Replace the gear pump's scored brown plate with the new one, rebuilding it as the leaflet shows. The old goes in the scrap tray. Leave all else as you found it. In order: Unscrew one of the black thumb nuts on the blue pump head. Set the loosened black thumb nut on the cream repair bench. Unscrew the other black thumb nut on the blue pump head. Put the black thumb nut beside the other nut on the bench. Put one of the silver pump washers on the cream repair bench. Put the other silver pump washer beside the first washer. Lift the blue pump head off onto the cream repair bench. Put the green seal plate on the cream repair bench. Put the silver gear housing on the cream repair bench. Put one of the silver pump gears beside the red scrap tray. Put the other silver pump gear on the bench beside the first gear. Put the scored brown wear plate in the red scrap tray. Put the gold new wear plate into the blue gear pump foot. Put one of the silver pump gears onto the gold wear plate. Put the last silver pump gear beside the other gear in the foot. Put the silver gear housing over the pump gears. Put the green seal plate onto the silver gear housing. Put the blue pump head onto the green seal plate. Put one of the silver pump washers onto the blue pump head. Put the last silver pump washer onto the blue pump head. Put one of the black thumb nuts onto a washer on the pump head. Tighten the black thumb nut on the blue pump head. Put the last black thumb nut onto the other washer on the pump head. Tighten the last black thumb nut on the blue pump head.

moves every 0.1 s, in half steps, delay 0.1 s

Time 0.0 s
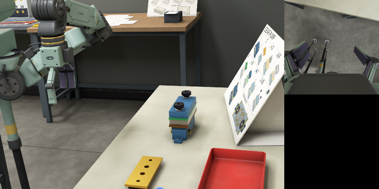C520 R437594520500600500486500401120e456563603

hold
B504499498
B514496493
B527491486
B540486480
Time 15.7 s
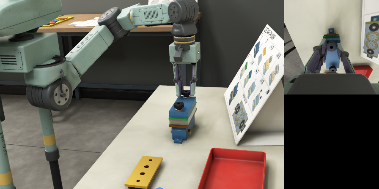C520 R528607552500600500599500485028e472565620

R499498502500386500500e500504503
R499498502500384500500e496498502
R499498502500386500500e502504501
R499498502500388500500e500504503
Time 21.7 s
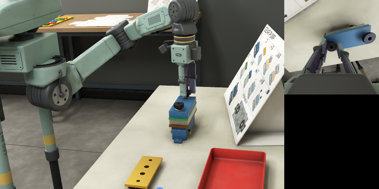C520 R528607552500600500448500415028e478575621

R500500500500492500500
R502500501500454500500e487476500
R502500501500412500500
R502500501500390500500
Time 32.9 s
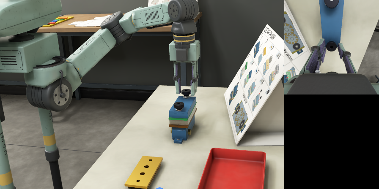C520 R528606553500600500413500549036e475571621

R500500500501614498500e510516500
R500500500501612498500e497494500
R500500500500614500500e498494499
R500500500500614500500e500500500
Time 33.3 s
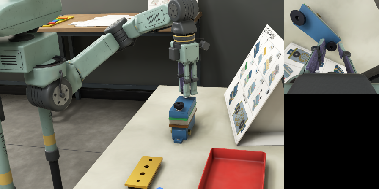C520 R528606553500600500477500597036e476573621

R500500500500612500500e503504500
R500500500501614498500e500500500
R500500500500614500500e500500500
R500500500500616500500e496492499
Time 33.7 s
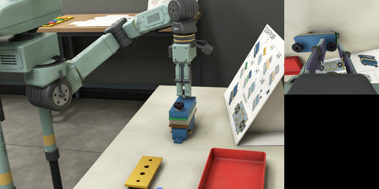C520 R528606553500600500546500589036e477573621

R500500500500614500500e500502500
R500500500501616498500e497496500
R500500500500616500500e504508501
R500500500500614500500e500498500
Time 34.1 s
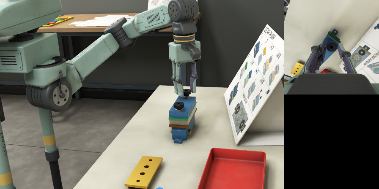C520 R528606553500600500599500515036e477573621

R500502500500616500500e503506500
R500500500501614498500e497496500
R500500500500616500500e500500500
R500500500500614500500e497494500
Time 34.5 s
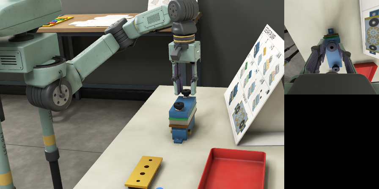C520 R528606553500600500584500446036e477573621

R500500500500614500500e500500500
R500500500500616500500e500500500
R500500500500614500500e503506500
R500500500500614500500e500500500
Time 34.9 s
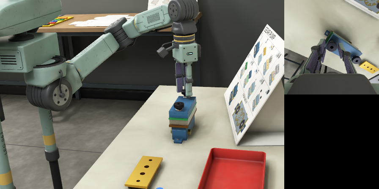C520 R528606553500600500516500401036e476573621

R500500500501604498500
R500500500501566498500
R500500500500528500500
hold
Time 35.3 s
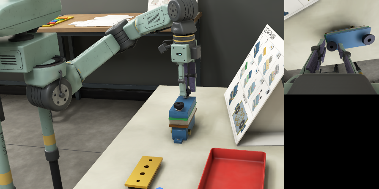C520 R528606553500600500450500414036e478575621

R500500500500500500487
hold
hold
hold
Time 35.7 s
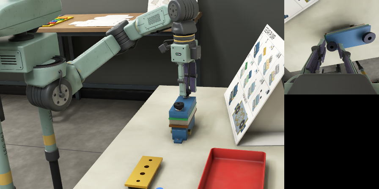C520 R528606553500600500448500415030e478576621

hold
hold
R500500500500500500491
hold
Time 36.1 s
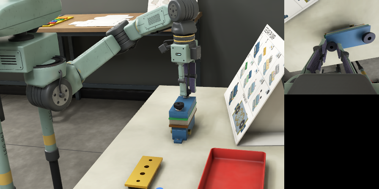C520 R528606553500600500448500415028e478576621

R500500500500492500500
R500500500500454500500e487476500
R500500500500414500500
R500500500500394500500
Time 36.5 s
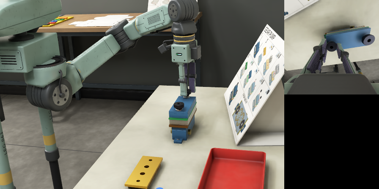C520 R528606553500600500459500409028e477574621

R500500500500388500500
R500500500500390500500
R500500500499390502500e488480496
R499500502499388502500e499500502
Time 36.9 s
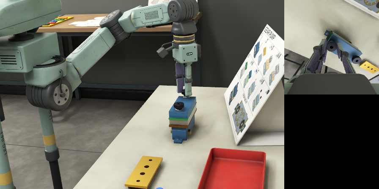C520 R528606552500600500535500406028e472565621

R499500502500388500500e500502500
R499500502500390500500e499500502
R500500500500386500500e496494499
R499500502500388500500e502502501
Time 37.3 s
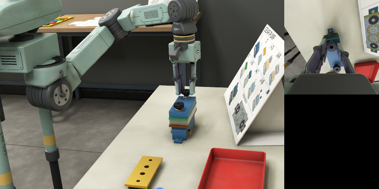C520 R528606552500600500592500460028e472565620

R499500502500388500500e502504501
R499500502500388500500e502504501
R499500502500388500500e496494499
R499500502500388500500e497498500
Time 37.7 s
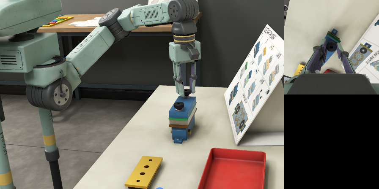C520 R528606552500600500588500547028e472564620

R499500502500390500500e500504503
R499500502500390500500e499502502
R499500502500388500500e502504501
R499500502500388500500e497496500
